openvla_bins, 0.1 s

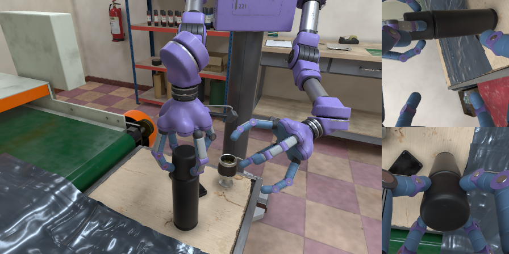R -15 89 632, 0 87 49, -85 25 -46, 65, tips 0 -43 177, 43 0 177, 0 42 177, -43 0 177. L 164 94 654, -88 45 -11, -1 22 98, 140, tips 0 80 179, 79 0 179, 0 -79 179, -79 0 179. Camera 619, 1 -87 -49

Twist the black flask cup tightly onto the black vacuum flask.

128 128 128 127 150 141 65 128 128 128 128 128 128 128 128 128 128 128 128 128 128 128 128 128 128 182 128 128 128 128 128 128 128 128 128 128 128 128
